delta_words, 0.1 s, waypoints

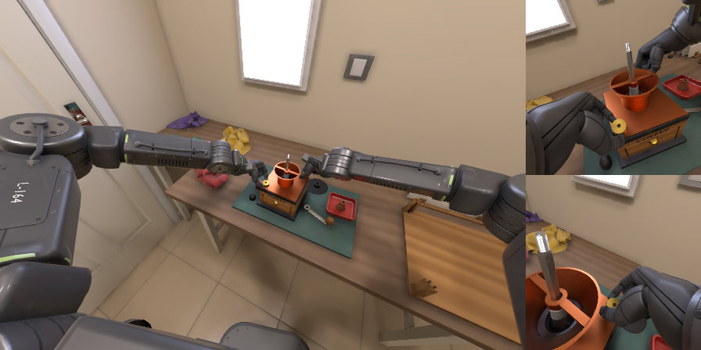R 146 446 452, -41 90 14, 33 0 95, 6, tips 17 26 104, 14 52 105, 6 38 53, -8 36 47, -18 35 43. L 4 445 410, 39 90 -18, -41 -1 -91, 11, tips 11 -24 103, 12 -58 105, 6 -37 53, -8 -36 47, -18 -35 43. Base. Camera 574, 0 71 71, 100 0 0

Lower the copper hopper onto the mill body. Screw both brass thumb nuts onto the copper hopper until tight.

R right 6 up 2 tipnear 1 ccw 30 open 5t499494500i500503499m500500501r500500500l501499500 L right 1 up 1 tipaway 1 ccw 30 open 5t500504500i500497500m500500500r500500500l500500500 B500500500
